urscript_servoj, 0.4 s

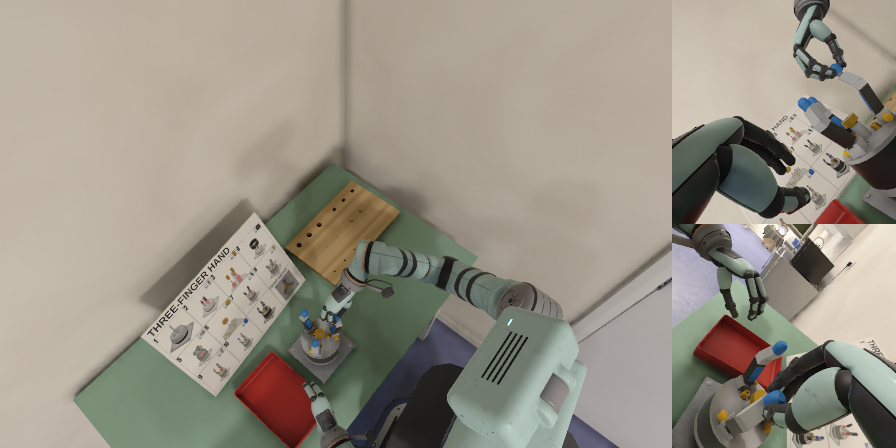R joints 38 28 -16 118 101 -113 27, 423 -80 1010, -1 11 -99, 39 92 9, 8, tips 12 29 104, 20 50 106, 5 50 105. L joints 44 62 -85 140 -21 -77 119, 379 94 955, 62 -32 -72, -64 32 -70, 24, tips 13 -21 104, 18 -58 105, 4 -58 105. Torso joints 283. Base. Camera 196 250 2086, 30 -44 -85, -84 -54 -1
servoj([0.6691, 0.4812, -0.2750, 2.0603, 1.7592, -1.9728, 0.4680]) # right
rq_move(228) # right
set_thumb([0.012, 0.029, 0.104]) # right
set_index([0.020, 0.050, 0.106]) # right
set_middle([0.005, 0.050, 0.105]) # right
servoj([0.7661, 1.0736, -1.4810, 2.4518, -0.3674, -1.3448, 2.0819]) # left
rq_move(178) # left
set_thumb([0.013, -0.021, 0.104]) # left
set_index([0.018, -0.058, 0.105]) # left
set_middle([0.004, -0.058, 0.105]) # left
set_torso([0.283])
set_base([0.000, 0.000, 0.0000])

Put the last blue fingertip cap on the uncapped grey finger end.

servoj([0.6620, 0.4761, -0.2768, 2.0573, 1.7491, -1.9685, 0.4583]) # right
rq_move(255) # right
set_thumb([0.012, 0.040, 0.101]) # right
set_index([0.019, 0.043, 0.103]) # right
set_middle([0.005, 0.045, 0.103]) # right
rq_move(179) # left
set_index([0.018, -0.058, 0.106]) # left
set_base([0.000, 0.000, 0.0002])
